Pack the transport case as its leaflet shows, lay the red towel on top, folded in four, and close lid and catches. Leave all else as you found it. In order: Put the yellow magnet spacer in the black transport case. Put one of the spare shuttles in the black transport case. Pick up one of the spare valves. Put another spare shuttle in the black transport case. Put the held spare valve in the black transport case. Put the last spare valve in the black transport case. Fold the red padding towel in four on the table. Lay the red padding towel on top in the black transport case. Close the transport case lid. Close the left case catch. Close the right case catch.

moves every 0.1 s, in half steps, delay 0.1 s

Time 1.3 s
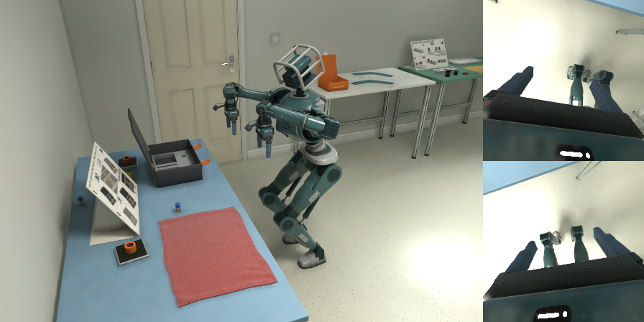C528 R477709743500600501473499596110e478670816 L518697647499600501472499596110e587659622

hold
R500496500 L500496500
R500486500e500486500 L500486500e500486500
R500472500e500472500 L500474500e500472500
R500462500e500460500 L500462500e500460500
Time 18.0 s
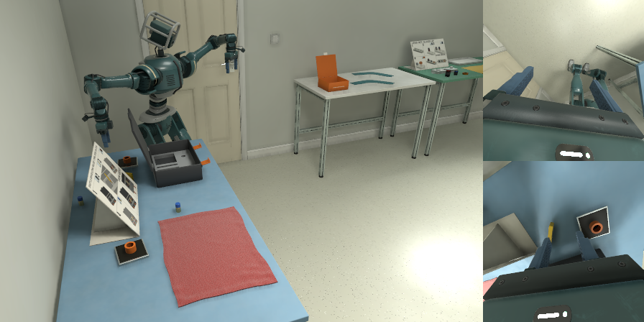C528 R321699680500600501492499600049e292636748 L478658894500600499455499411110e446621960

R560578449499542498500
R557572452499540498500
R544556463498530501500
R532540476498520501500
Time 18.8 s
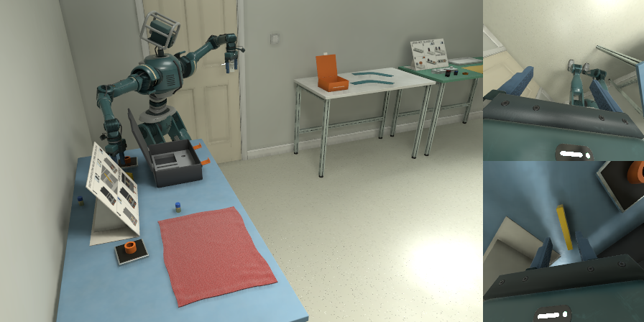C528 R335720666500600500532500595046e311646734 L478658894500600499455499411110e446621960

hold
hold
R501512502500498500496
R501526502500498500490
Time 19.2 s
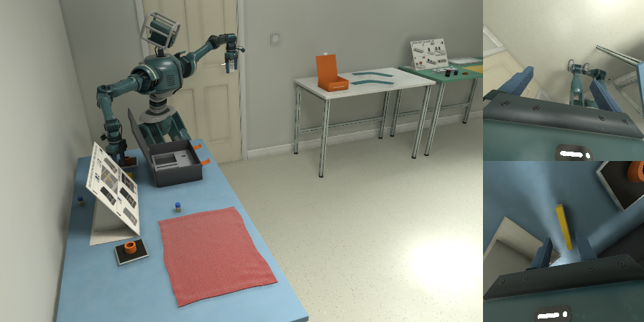C528 R336720666500600500532500595046e311646734 L478658895500600499455499411110e446621960

R503544503
R503554503502498499496
R501550504
R501536502500498500500
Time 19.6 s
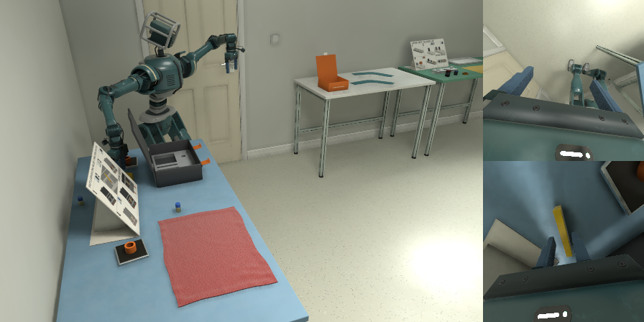C528 R336729667500600500531500595032e313648733 L478658895500600499455499411110e446621960

R501518502
hold
hold
R500500500500500500468
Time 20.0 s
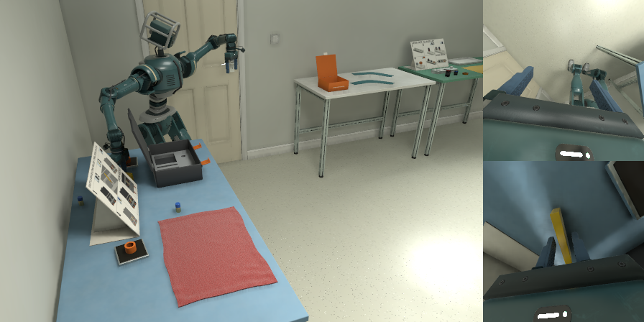C528 R336733667500600500530500595032e315650732 L478658895500600499455499411110e446621960

hold
hold
hold
hold
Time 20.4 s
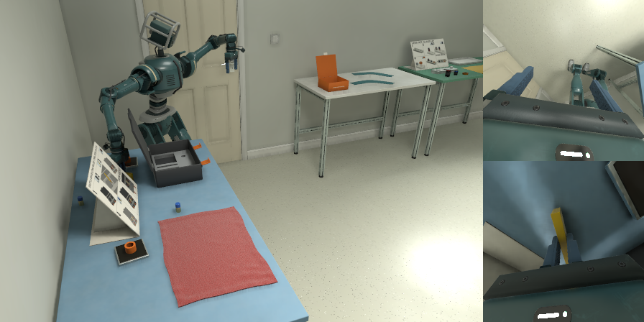C528 R336733667500600500530500595014e315650732 L478658894500600499455499411110e446621960

hold
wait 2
R500486500
R500468500500498500500
R492442501500496500500
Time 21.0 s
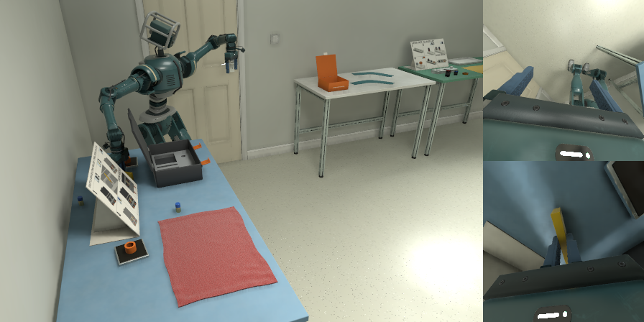C528 R336732667500600501530500596013e314649732 L478658894500600499455499411110e446621960

R479422501500492500500
R456412503500486500500
R437414503500480500500
R427416505500476500500e457478528
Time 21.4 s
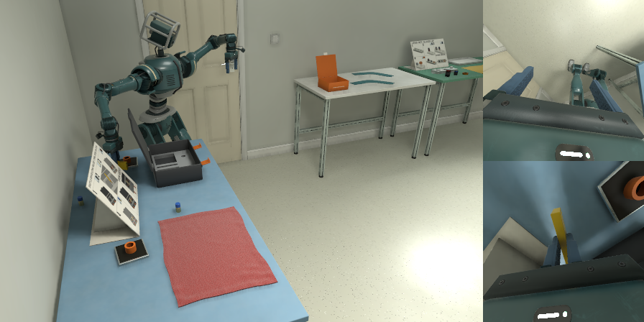C528 R330715667500600500522500598013e308644735 L478658894500600499455499411110e446621960

R429416508500474500500e458486530
R435414519500472500500e457478534
R444414533500470500500e456472537
R464420553500466500500e449472548
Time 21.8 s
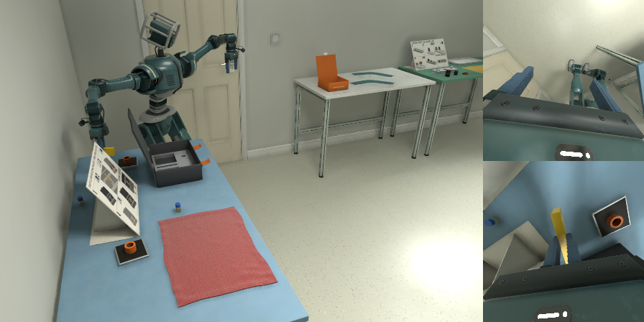C528 R315697670500600500502500600013e298640742 L478658894500600499455499411110e446621960

R488428572500462500500e444474558
R514442586500462500500e447476561
R534456594500464500500e455480558
R545468597502466499500e462486554
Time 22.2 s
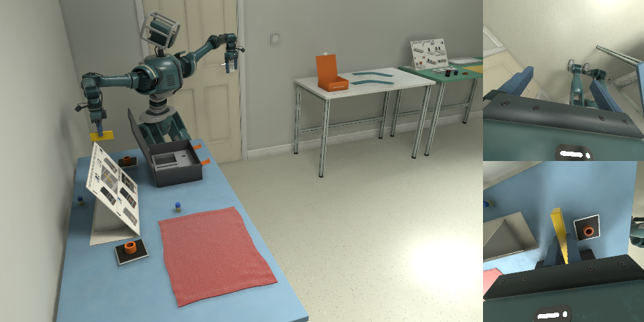C528 R314683686500600499475501597013e287634754 L478658895500600499455499411110e446621960

R549472597502466499500e468494547
R550474599502466499500
R552476598502468499500
R558478596502472499500
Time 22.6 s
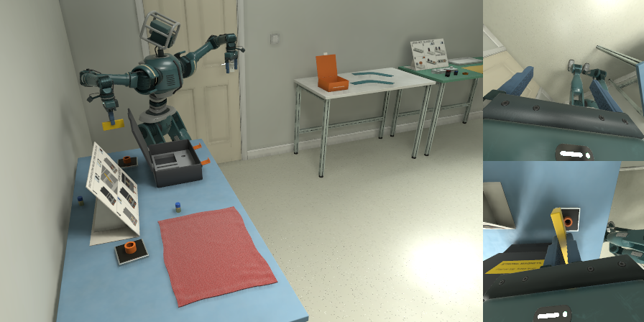C528 R324677707500600499451501587013e280632765 L478658894500600499455499411110e446621960

R564482592502474499500
R576494581502482499500e502506493
R586506569504490499500
R598520548503504497500
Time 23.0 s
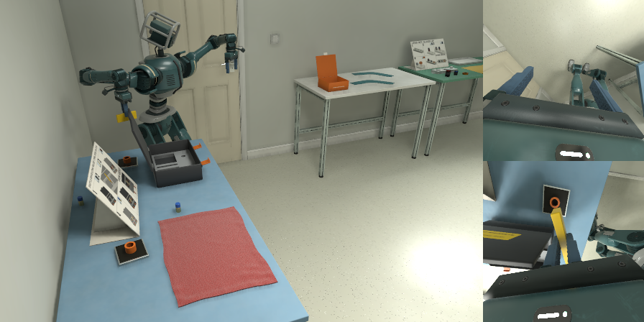C528 R338674725499600499438500578013e278631768 L478658895500600499455499411110e446621960

R604532529501514497500
R606542511502522499500
R604548499502528499500
R601550492501532497500
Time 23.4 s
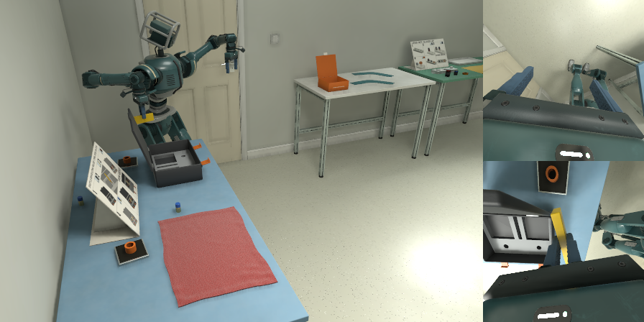C528 R360681730499600500447500585013e287632755 L478658895500600499455499411110e446621960

R597550491501532497500
R578558493499526498500
R554566496499518498500
R527556497
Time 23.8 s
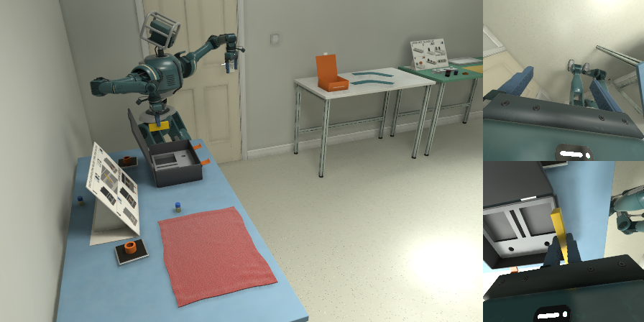C528 R378693728500600500465500594013e303638739 L478658894500600499455499411110e446621960

R509538497
R502520499
hold
hold
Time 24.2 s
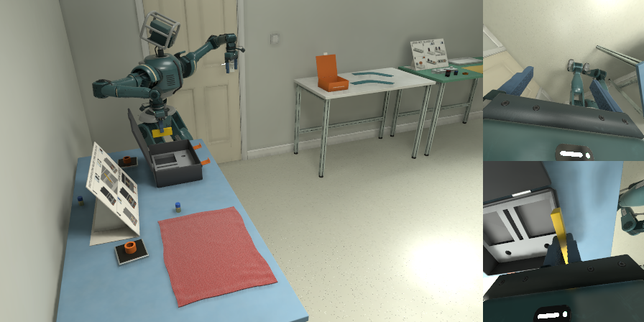C528 R380700728500600500467500594013e306640737 L478658894500600499455499411110e446621960

hold
B502502500
B508507499
R500498500 B517515498
B526522497
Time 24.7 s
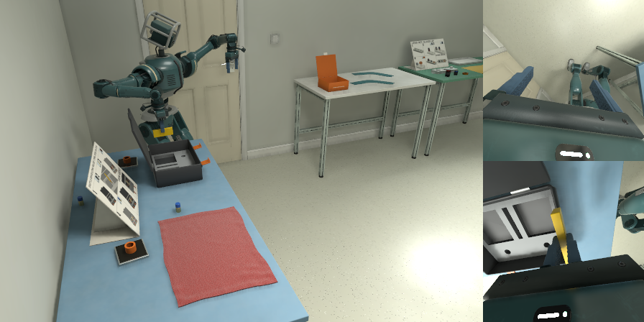C528 R382700728501600500467500595013e307640738 L480658895500600499455499411110e447621960

B533528496
B538532495
B539533495
B538532496
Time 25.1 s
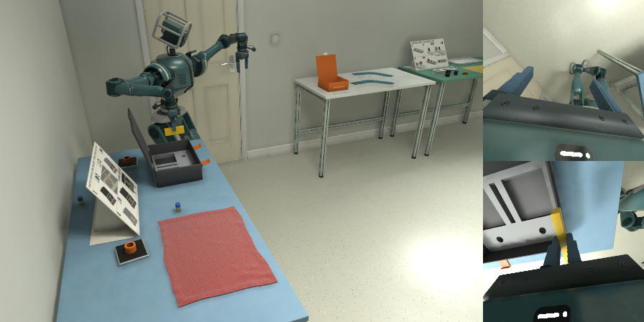C528 R399700732501600500469500595013e322640742 L499658898500600499454499411110e465621963

B534529496
B529524496
R497500499500502500500 B521518497
R497500499 B512511499
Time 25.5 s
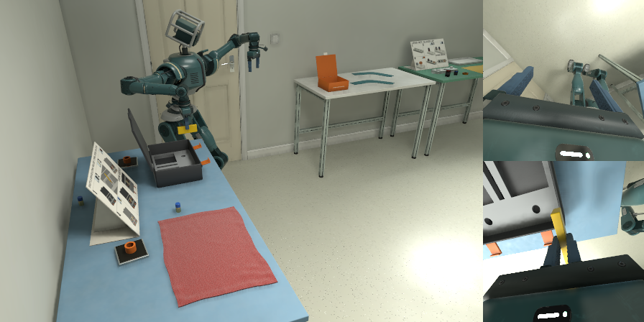C528 R415700736500600500470500595013e340640747 L518659901500600499453499412110e485621967

hold
hold
hold
hold
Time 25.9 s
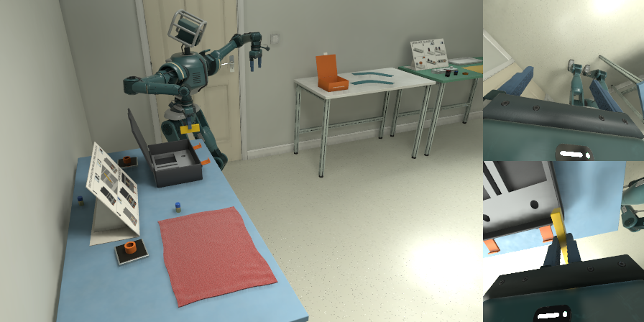C528 R417700737500600500471500596013e344640748 L520658901500600499453499412110e490621968

hold
hold
R500500500
hold
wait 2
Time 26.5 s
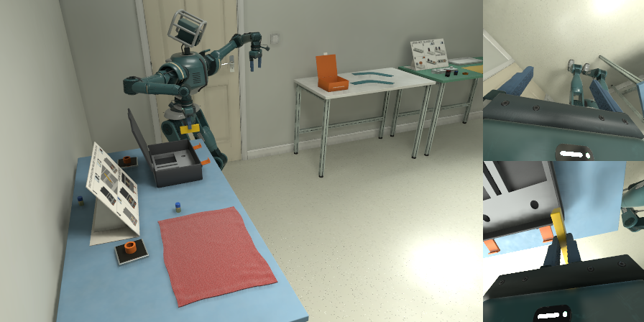C528 R417700737500600500471500596013e344640748 L520658901500600499453499412110e490621968

R494502489
R487506475
R475512454
R466516434
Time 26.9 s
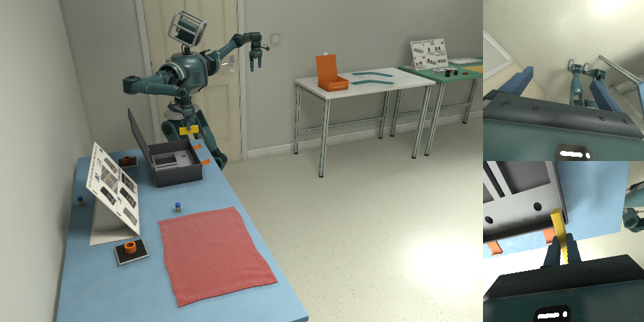C528 R416701733500600500471500596013e343639749 L520658901500600499453499412110e490621968

R458520417
R453522409
R452524407
R453522409
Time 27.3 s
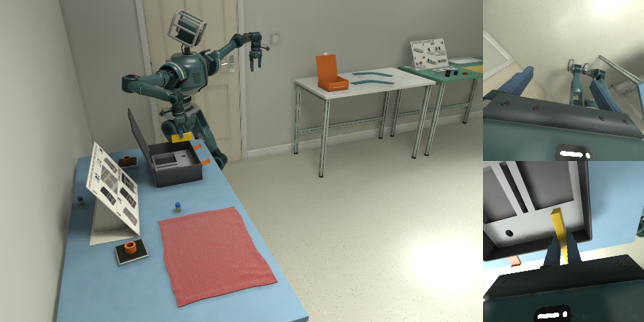C528 R406706716500600501471500596013e341638750 L520658901500600499453499412110e490621968

R453522409
R452524407498500501500
R452524407
R457528414
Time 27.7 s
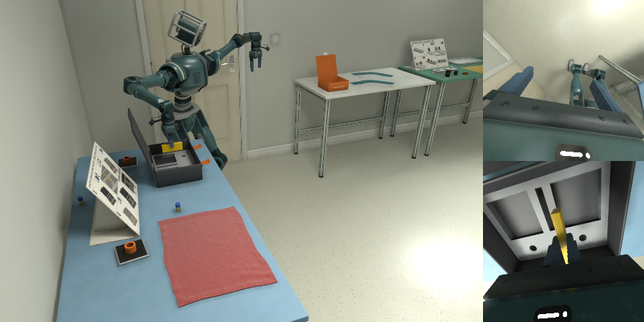C528 R396710696500600501471500596013e344639748 L520658901500600499453499412110e490621968

R470540440
R486552471
R497544491
R499528498
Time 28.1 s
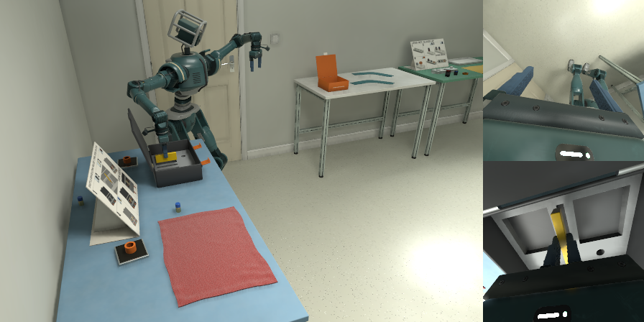C528 R390719685500600500470500596013e349644745 L520658901500600499453499412110e490621968

R500514500
R500508500
R501504502
R501502502
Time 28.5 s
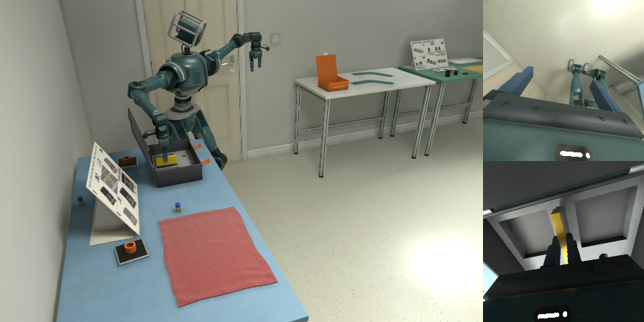C528 R390722685500600500470500596013e350646744 L520658901500600499453499412110e490621968

hold
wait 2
R500502500
R501504502
R499506504
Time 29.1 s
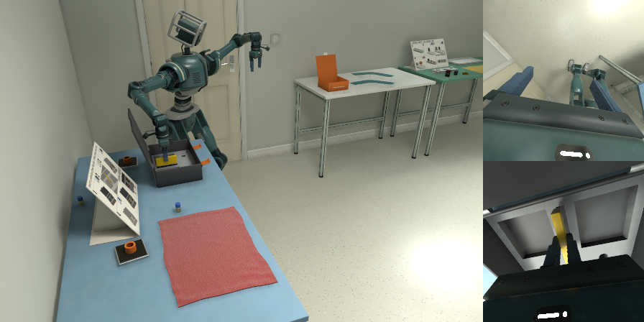C528 R390723685500600500470500596013e350646744 L520658901500600499453499412110e490621968

R500508506
R500508506
R499508504500498500500
R499510503
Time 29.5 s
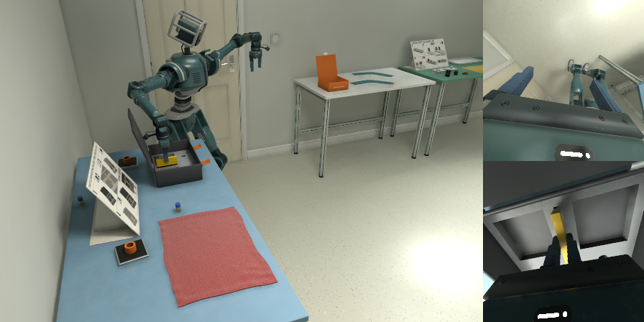C528 R390724686500600500470500596013e350645745 L520658901500600499453499412110e490621968

R501510502
R501510502
R500510500
R500510500
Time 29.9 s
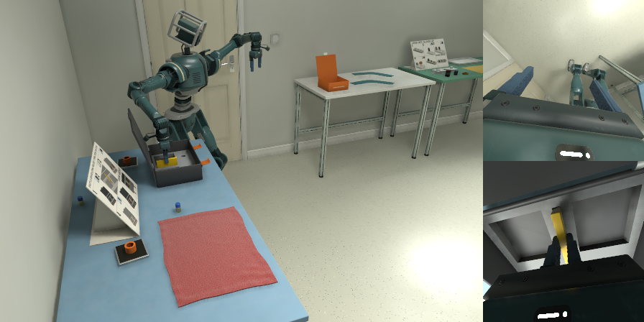C528 R390727687500600500470500595013e350646744 L520658901500600499453499412110e490621968

R500510500
R500510500
R500510500
R500510500
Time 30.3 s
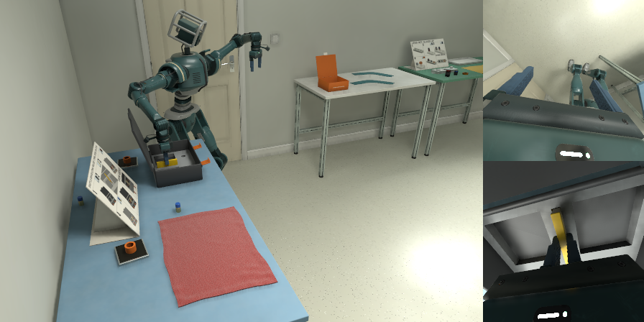C528 R390729687500600500470500595013e350647744 L520658901500600499453499412110e490621968

R500510500
R500510500
R500510500
R500508500
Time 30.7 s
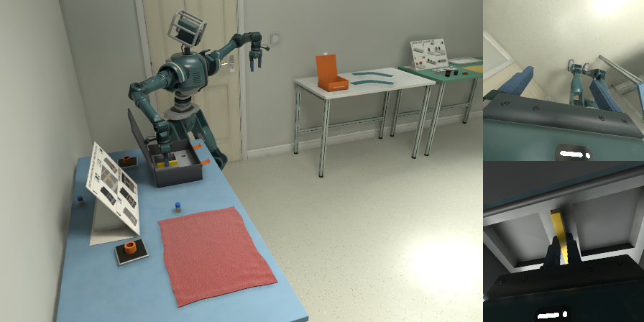C528 R390731687500600500470500595013e351647744 L520658901500600499453499412110e490621968

R500500500
hold
hold
hold
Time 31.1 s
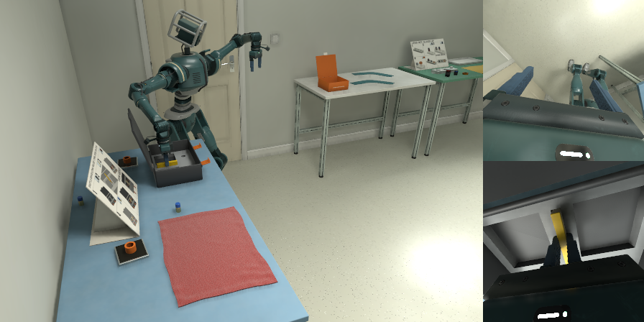C528 R390731687500600500470500595013e351647744 L520658901500600499453499412110e490621968

hold
hold
R500500500500500500517
hold
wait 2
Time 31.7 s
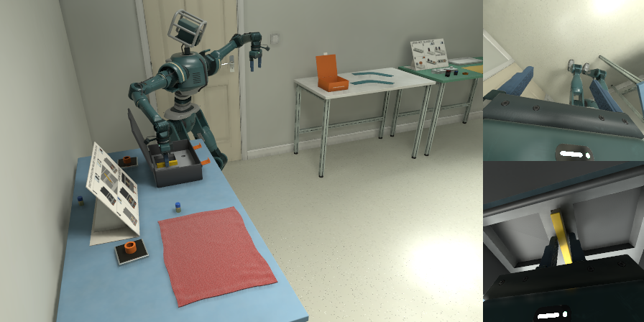C528 R390731687500600500470500595027e351647744 L520658901500600499453499412110e490621968

hold
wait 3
R500488500500502500500
R500470500500504500500
R500442500500506500500
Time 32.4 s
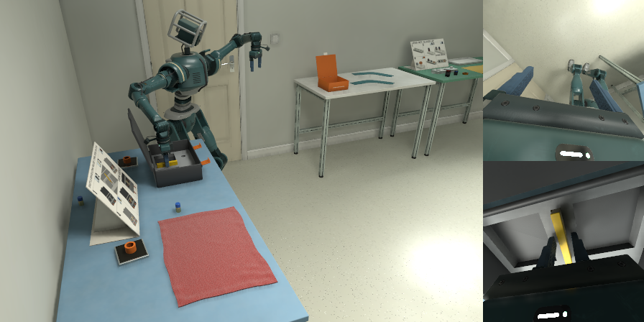C528 R390730687500600500470500595030e351647744 L520658901500600499453499412110e490621968

R498418501499508503500
R501402502499510503500
R506396504501514502500
R515394514501518502500
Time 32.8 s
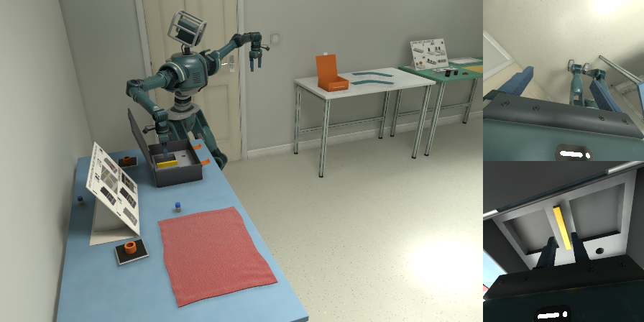C528 R390714687499600499476500597030e347642746 L520658901500600499453499412110e490621968

R526400525501522502504
R538408535501526504500
R548414545501530504503
R552420551502534506500
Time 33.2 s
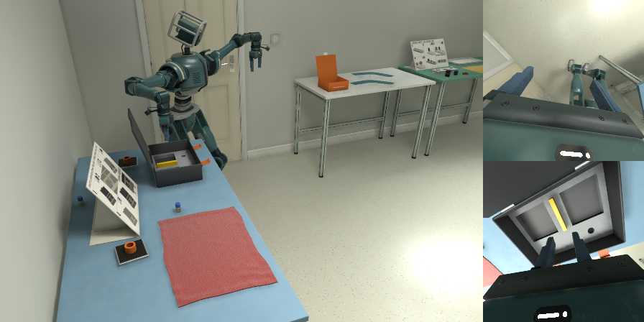C528 R395693692497600499491500600034e346641747 L520658901500600499453499412110e490621968

R548426557502540506504
R524436562502548506500
R493446564502556506503
R453466559504562505500
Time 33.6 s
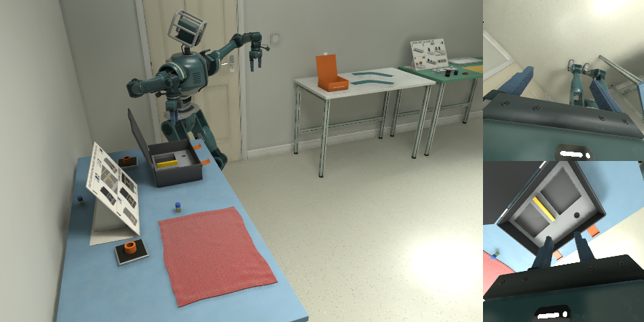C528 R404677704493600501521500598041e349643745 L520658901500600499453499412110e490621968

R420488550506562504500
R402504541506558504500e421420575
R396510535506554504505
R395512533506552504500
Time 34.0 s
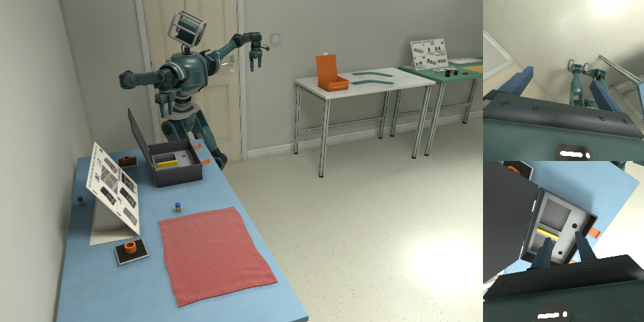C528 R390673714491599506561500580044e336631755 L520658901500600499453499412110e490621968

R396512531505552502500
R396512531505552502500
R397512532505552502504
R397512532505550502500e462488573
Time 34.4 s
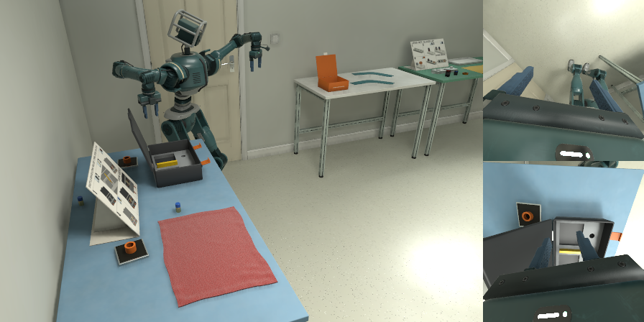C528 R368675722493599513586500550049e324622772 L520658901500600499453499412110e490621968

R396512531505550502503e467494569
R396512531505552502500e474494564
R397516528505552502503e478496559
R402526522505554502500e484504544
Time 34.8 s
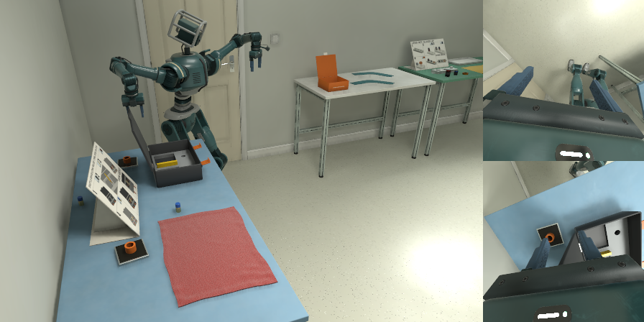C528 R346678729498598518599499515056e317620787 L520658901500600499453499412110e490621968

R406540510506554500503
R425560491508550499500
R449578471508544499503
R479588452506532500500
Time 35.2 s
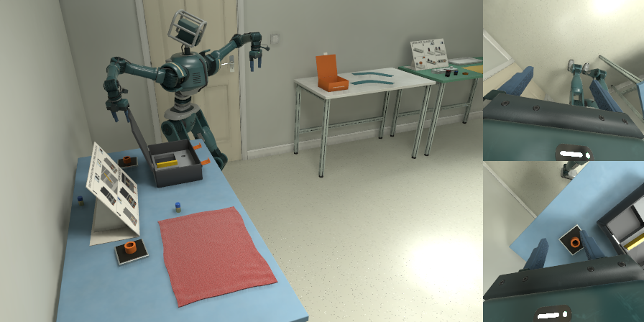C528 R326686731506597522597499475062e315622792 L520658901500600499453499412110e490621967

R501590442504522499500
R515590440504516499500e519556428
R520588438502514499504
R523582439502512499500
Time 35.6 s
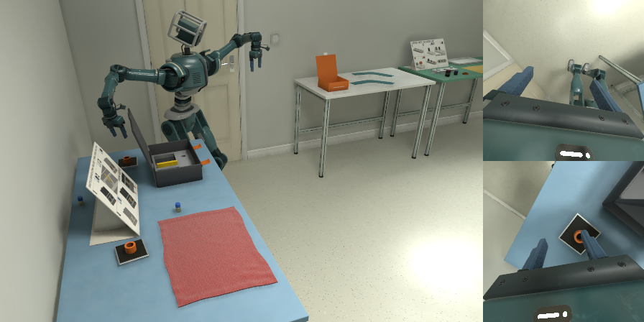C528 R324705721512596525590500457065e317632779 L520658901500600499453499412110e490621968

R521574446502510499500
R516554460502506499500
R508532476500504500500
R502514489
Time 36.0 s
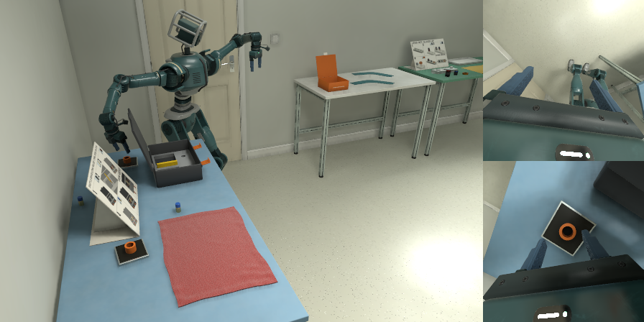C528 R328721710515595526587500450069e325641765 L520658901500600499453499412110e490621968

hold
hold
hold
hold
R503512503500500500497
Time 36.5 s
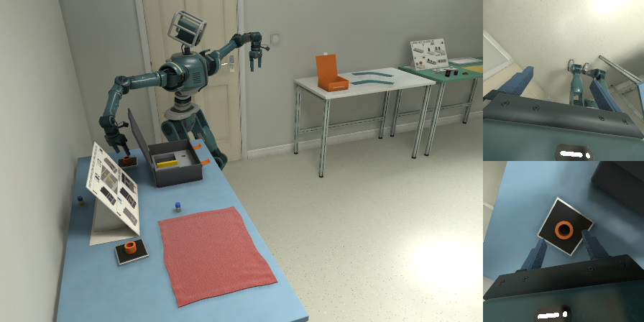C528 R328722708515596525586500449069e326642763 L520658901500600499453499412110e490621968

R506526506500500500492
R510540509
R510550511500498500497e501518497
R510546511
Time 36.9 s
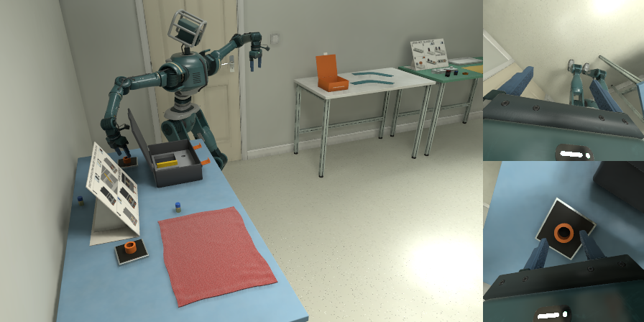C528 R329727709515596525586500449061e326643763 L520658901500600499453499412110e490621968

R507532508
R502516506
hold
hold
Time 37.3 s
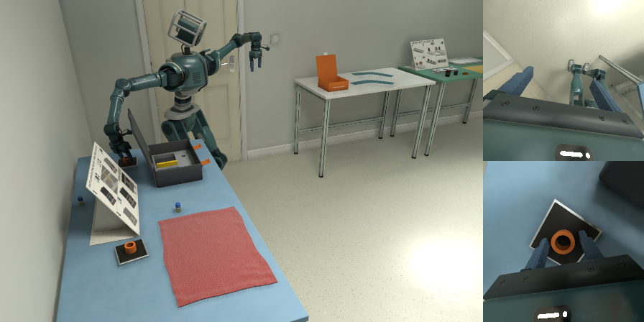C528 R331735711515595526587500450058e327646762 L520658901500600499453499412110e490621968

R500500500500500500460
R500500500500500500460
R500500500500500500460
R500500500500500500460
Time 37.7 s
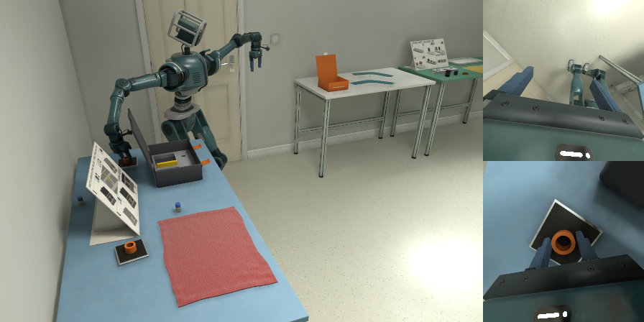C528 R331735711515595526587500450043e327646763 L520658901500600499453499412110e490621968

R500500500500500500490
R500500500500500500490
R500500500500500500490
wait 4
R499486496500498500500
R495470493500494500500
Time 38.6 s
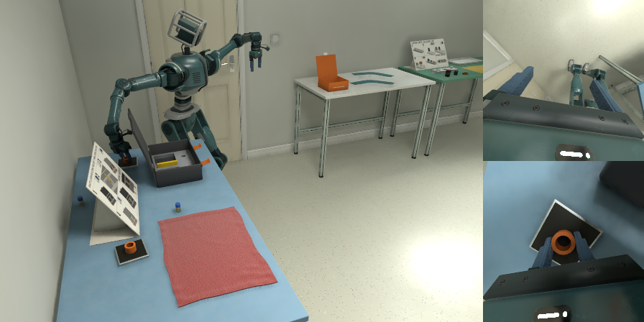C528 R331735711515595526587500450040e327646762 L520658901500600499453499412110e490621968

R492440490500490500500
R489412487500488500500
R485396488500484500500
R483392493500482500500e491472516
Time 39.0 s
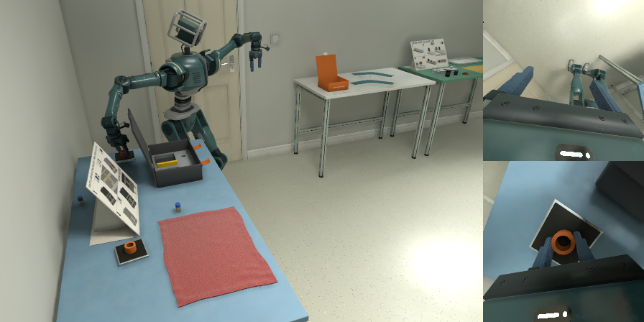C528 R329721709512596527590500457040e326642763 L520658901500600499453499412110e490621968

R476394509499482498500
R468398524499484498500
R460404544500484500500
R461412556500484500500
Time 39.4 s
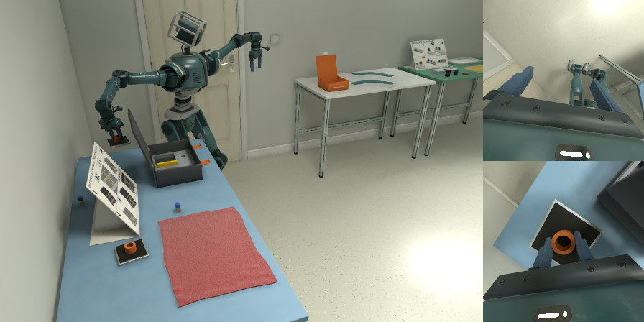C528 R323699711509596528595500469040e323635769 L520658901500600499453499412110e490621967

R469418568500476500500e469464568
R484424574502464499500e474466571
R511440566502450499500
R537458557500440500500
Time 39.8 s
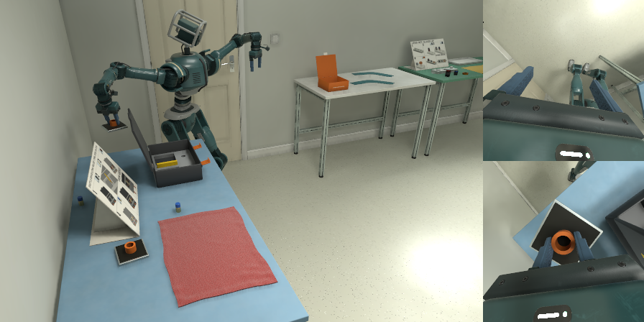C528 R318683726502596529600500491040e317626783 L520658901500600499453499412110e490621967

R558474545500436500500
R567484540502436499500
R570490535502436499500
R571490532500436500500e495502510
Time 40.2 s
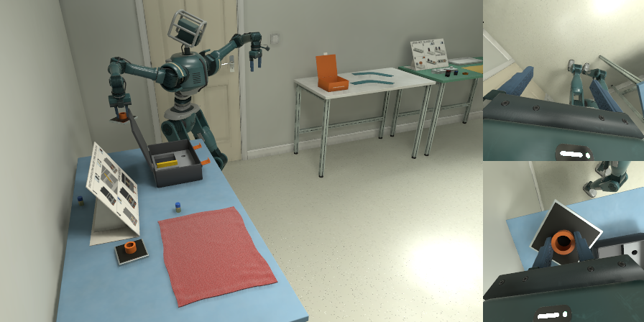C528 R330678735489596527593501537040e315621791 L520658901500600499453499412110e490621967

R571488532499438498500
R572488534501438497500
R572490534502436499500
R573490531500436500500
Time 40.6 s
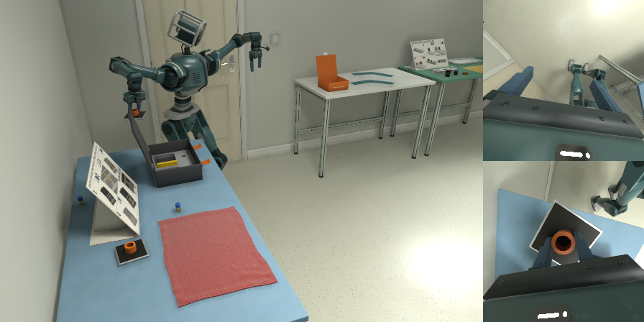C528 R345676742478596519566500575040e315621793 L520658901500600499453499412110e490621968

R573488531500436500500
R573488531502436499500e502512476
R573494527502438499500
R578500521499438498500
